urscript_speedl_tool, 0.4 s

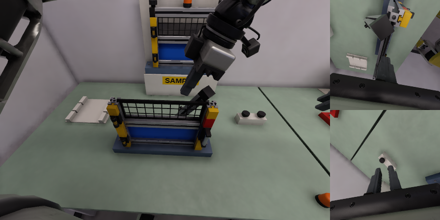R 444 235 264, 10 92 39, -53 38 -76, 17. L 53 187 260, -36 93 2, -3 0 -100, 0. Base. Head 15 45. Camera 478, 0 71 71, 100 0 0

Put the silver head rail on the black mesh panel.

speedl(in_tool([0.000, 0.000, 0.000, 0.00, 0.00, 0.00]), a=5) # right
rq_move(215) # right
speedl(in_tool([-0.002, -0.007, 0.002, -0.02, 0.03, 0.03]), a=5) # left
rq_move(255) # left
set_base([0.000, 0.000, 0.000])
set_head([0.00, 0.00])
